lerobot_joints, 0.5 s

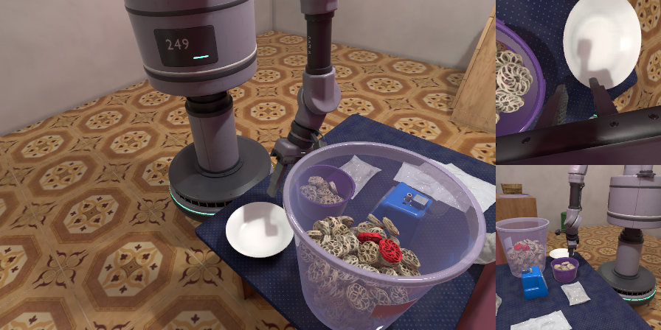R joints -50 95 80 -71 32 71, 349 210 93, 23 -37 -90, 48 -76 43, 36. Torso joints 60. Camera 899 174 654, -76 -5 -65, -1 100 -7
{"j1.pos": -49.7, "j2.pos": 95.4, "j3.pos": 79.8, "j4.pos": -71.0, "j5.pos": 31.8, "j6.pos": 71.3, "grip.pos": 33, "t1.pos": 59.7}

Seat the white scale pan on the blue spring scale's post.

{"j1.pos": -45.7, "j2.pos": 98.4, "j3.pos": 69.2, "j4.pos": -60.8, "j5.pos": 31.9, "j6.pos": 54.9, "grip.pos": 19, "t1.pos": 59.6}
